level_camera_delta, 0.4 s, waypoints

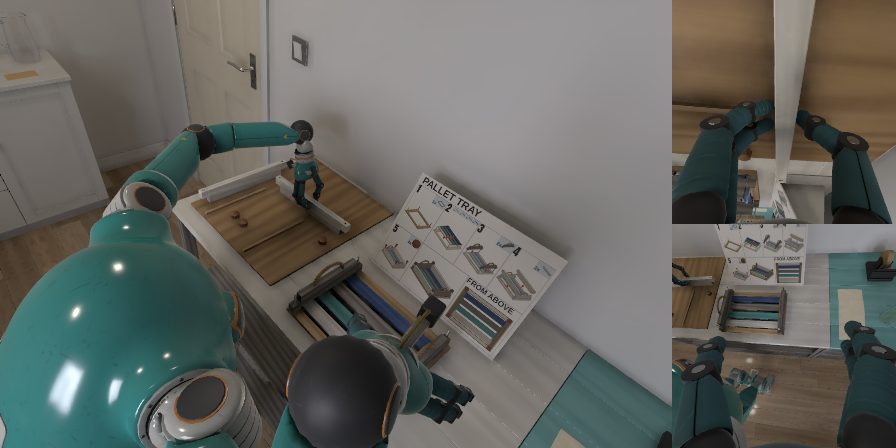R 127 425 252, 41 73 54, 76 6 -65, 126, tips 0 -75 146, 12 74 147, -12 74 147. L -2 814 1034, 18 97 -17, 70 0 72, 22, tips 0 20 145, 12 -20 147, -12 -19 147. Base. Camera 1683, 7 66 75, 99 -10 0

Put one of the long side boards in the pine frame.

L500500500500500500478t500483495i500514496m500515496 B500500500
